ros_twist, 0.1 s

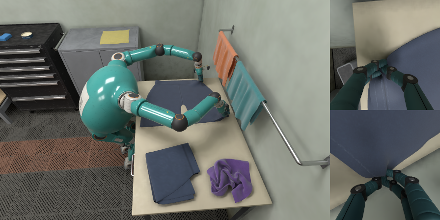R 708 -377 836, 58 0 -81, 49 79 36, 0, tips 0 -5 145, 12 8 148, -12 -1 146. L 703 3 830, 25 -7 -97, -38 -93 -3, 0, tips 0 0 144, 12 -4 147, -12 -15 144. Base. Camera 26 -1041 1802, 22 64 -74, 94 -33 0

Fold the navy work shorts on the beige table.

right_twist: {linear: {x: -0.062, y: 0.024, z: 0.119}, angular: {x: -0.29, y: 0.13, z: 0.19}}
right_gripper: {position: 0.000}
right_thumb: {thumb_x: 0.000, thumb_y: 0.000, thumb_z: 0.000}
right_index: {index_x: 0.000, index_y: 0.000, index_z: 0.000}
right_middle: {middle_x: 0.000, middle_y: 0.000, middle_z: 0.000}
left_twist: {linear: {x: -0.020, y: 0.008, z: 0.076}, angular: {x: 0.00, y: 0.00, z: 0.00}}
left_gripper: {position: 0.000}
left_thumb: {thumb_x: 0.000, thumb_y: 0.000, thumb_z: 0.000}
left_index: {index_x: 0.000, index_y: 0.000, index_z: 0.000}
left_middle: {middle_x: 0.000, middle_y: 0.000, middle_z: 0.000}
cmd_vel: {linear: {x: 0.000, y: 0.000}, angular: {z: 0.00}}
